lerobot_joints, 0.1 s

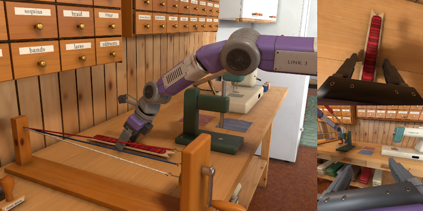R joints 57 46 8 108 64 74 2, 418 -275 154, 55 83 -7, 82 -52 25, 94. L joints 47 65 6 47 139 -24 25, 543 658 25, 39 38 -84, 71 -71 0, 69. Torso joints 213. Camera -418 837 417, 92 -28 -26, -29 -96 0
{"right_j1.pos": 57.2, "right_j2.pos": 46.4, "right_j3.pos": 8.1, "right_j4.pos": 107.7, "right_j5.pos": 63.8, "right_j6.pos": 73.5, "right_j7.pos": 1.6, "right_grip.pos": 100, "left_j1.pos": 46.7, "left_j2.pos": 65.0, "left_j3.pos": 6.5, "left_j4.pos": 47.4, "left_j5.pos": 139.5, "left_j6.pos": -24.0, "left_j7.pos": 25.1, "left_grip.pos": 74, "t1.pos": 212.5}

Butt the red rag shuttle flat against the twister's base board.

{"right_j1.pos": 57.2, "right_j2.pos": 46.4, "right_j3.pos": 8.1, "right_j4.pos": 107.7, "right_j5.pos": 63.8, "right_j6.pos": 73.5, "right_j7.pos": 1.6, "right_grip.pos": 100, "left_j1.pos": 46.8, "left_j2.pos": 65.0, "left_j3.pos": 6.5, "left_j4.pos": 47.3, "left_j5.pos": 139.5, "left_j6.pos": -24.0, "left_j7.pos": 25.0, "left_grip.pos": 31, "t1.pos": 212.5}
